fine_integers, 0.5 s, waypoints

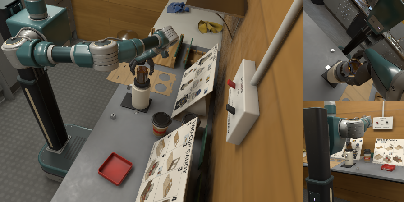R 487 79 227, 0 -1 -100, -97 -26 1, 66, tips 15 6 124, 24 87 125, 7 88 126, -10 40 66, -21 39 60. Base. Camera 689 -745 912, -12 68 -72, 96 25 8
48717,7870,22717,24810,-19071,72,6642,1510,609,12430,2368,8725,12548,665,8776,12566,-974,3992,6609,-2138,3872,5974,0,0,0

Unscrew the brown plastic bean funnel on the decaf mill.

48561,7777,22772,11526,-29166,92,6719,1536,556,12432,2354,8709,12573,651,8811,12562,-977,3967,6544,-2117,3873,5987,4,23,0
